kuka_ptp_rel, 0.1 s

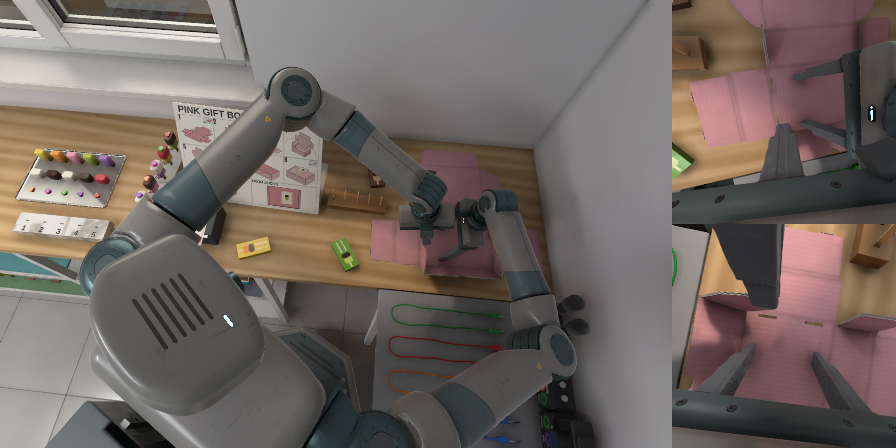R joints 61 32 -67 80 80 -88 -78, 640 -176 17, -14 23 -96, 86 51 0, 89. L joints 98 0 -116 90 91 -54 120, 582 -135 98, 12 -18 -98, 50 -84 21, 0. Torso joints 731. Base. Camera 107 -161 1056, 35 24 -90, 57 -82 0

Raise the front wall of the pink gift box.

R: GRIP(89.6)
L: PTP_REL {A1 0.20, A2 0.64, A3 -0.61, A4 -1.89, A5 0.52, A6 0.02, A7 -2.68}
L: GRIP(0.4)
